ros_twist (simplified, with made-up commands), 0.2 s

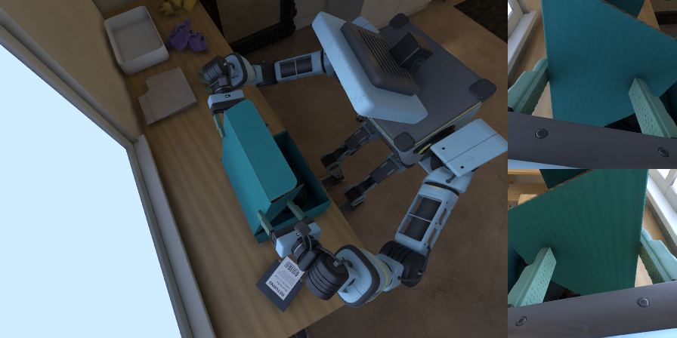R 592 -142 1102, 15 92 -36, 96 -4 29, 82. L 604 146 1102, 8 -93 -37, -96 4 -29, 82. Base. Camera 679 298 1755, -11 -40 -91, -89 44 -9

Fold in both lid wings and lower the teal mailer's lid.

right_twist: {linear: {x: -0.135, y: 0.004, z: -0.083}, angular: {x: -0.07, y: -0.76, z: -0.01}}
right_gripper: {position: 0.082}
left_twist: {linear: {x: -0.139, y: 0.003, z: -0.086}, angular: {x: -0.03, y: -0.78, z: 0.03}}
left_gripper: {position: 0.082}
cmd_vel: {linear: {x: 0.000, y: 0.000}, angular: {z: 0.00}}
